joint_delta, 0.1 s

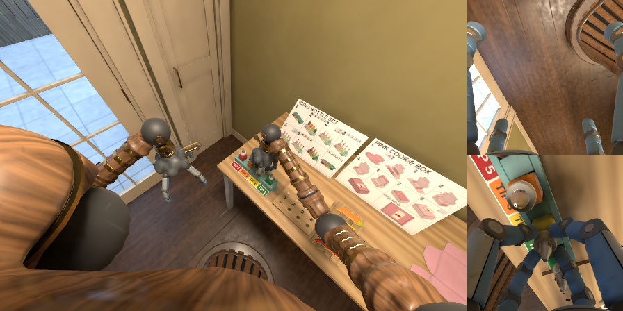R joints 16 28 -58 94 25 -108 144, 605 10 105, -1 0 -100, -13 -99 0, 33, tips 0 -28 179, 26 -5 179, 5 25 178, -27 4 179. L joints -82 -52 78 147 58 -115 136, 365 340 268, -1 0 -100, 0 -100 0, 195, tips 0 110 179, 110 0 179, 0 -110 179, -110 0 179. Torso joints 522. Base. Camera 103 23 934, 53 16 -83, 29 -96 0

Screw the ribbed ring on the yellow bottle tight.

R503507493506509495509505t500497500i503501500m500503500r496499500 B500500500
